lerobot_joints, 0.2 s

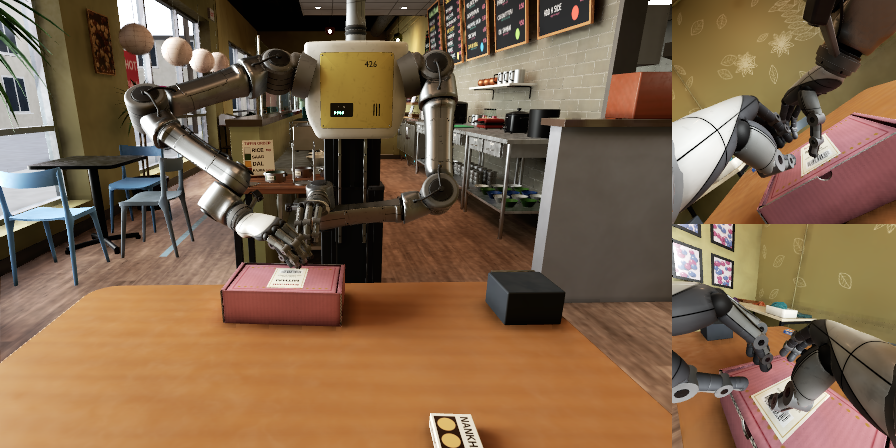R joints 45 66 -80 113 117 8 -24, 548 -159 864, 5 62 -78, 78 46 42, 64, tips 12 11 134, 25 91 135, 7 90 135, -11 92 131. L joints 30 5 -86 88 -53 -87 95, 496 -147 879, 70 -6 -71, -71 7 -70, 19, tips 16 -33 134, 25 -68 136, 7 -68 136, -11 -68 131. Torso joints 791. Base. Camera 1420 -93 1193, -96 2 -28, 2 100 0
{"right_j1.pos": 44.8, "right_j2.pos": 66.2, "right_j3.pos": -80.2, "right_j4.pos": 113.4, "right_j5.pos": 117.2, "right_j6.pos": 7.5, "right_j7.pos": -23.8, "right_grip.pos": 61, "right_thumb_x.pos": 12.1, "right_thumb_y.pos": 10.9, "right_thumb_z.pos": 134.0, "right_index_x.pos": 24.9, "right_index_y.pos": 90.7, "right_index_z.pos": 135.5, "right_middle_x.pos": 6.7, "right_middle_y.pos": 90.5, "right_middle_z.pos": 135.4, "right_ring_x.pos": -10.9, "right_ring_y.pos": 91.7, "right_ring_z.pos": 131.0, "left_j1.pos": 29.8, "left_j2.pos": 4.6, "left_j3.pos": -86.4, "left_j4.pos": 88.4, "left_j5.pos": -53.3, "left_j6.pos": -86.6, "left_j7.pos": 95.1, "left_grip.pos": 18, "left_thumb_x.pos": 15.7, "left_thumb_y.pos": -32.9, "left_thumb_z.pos": 134.2, "left_index_x.pos": 25.1, "left_index_y.pos": -68.1, "left_index_z.pos": 135.8, "left_middle_x.pos": 6.7, "left_middle_y.pos": -67.8, "left_middle_z.pos": 135.5, "left_ring_x.pos": -11.2, "left_ring_y.pos": -68.0, "left_ring_z.pos": 131.2, "t1.pos": 791.5, "forward.pos": 0.0, "left.pos": 0.0, "turn_left.pos": 0.0}

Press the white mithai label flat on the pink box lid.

{"right_j1.pos": 41.3, "right_j2.pos": 64.6, "right_j3.pos": -77.1, "right_j4.pos": 111.5, "right_j5.pos": 113.6, "right_j6.pos": 5.8, "right_j7.pos": -22.5, "right_grip.pos": 61, "right_thumb_x.pos": 12.0, "right_thumb_y.pos": 11.4, "right_thumb_z.pos": 134.0, "right_index_x.pos": 24.9, "right_index_y.pos": 91.2, "right_index_z.pos": 135.5, "right_middle_x.pos": 6.7, "right_middle_y.pos": 90.1, "right_middle_z.pos": 135.4, "right_ring_x.pos": -10.9, "right_ring_y.pos": 91.2, "right_ring_z.pos": 131.0, "left_j1.pos": 30.0, "left_j2.pos": 4.9, "left_j3.pos": -86.1, "left_j4.pos": 88.1, "left_j5.pos": -53.2, "left_j6.pos": -86.0, "left_j7.pos": 95.4, "left_grip.pos": 18, "left_thumb_x.pos": 15.5, "left_thumb_y.pos": -33.3, "left_thumb_z.pos": 134.1, "left_index_x.pos": 25.6, "left_index_y.pos": -68.0, "left_index_z.pos": 135.9, "left_middle_x.pos": 6.7, "left_middle_y.pos": -67.9, "left_middle_z.pos": 135.5, "left_ring_x.pos": -11.1, "left_ring_y.pos": -67.6, "left_ring_z.pos": 131.2, "t1.pos": 791.7, "forward.pos": 0.0, "left.pos": 0.0, "turn_left.pos": 0.0}
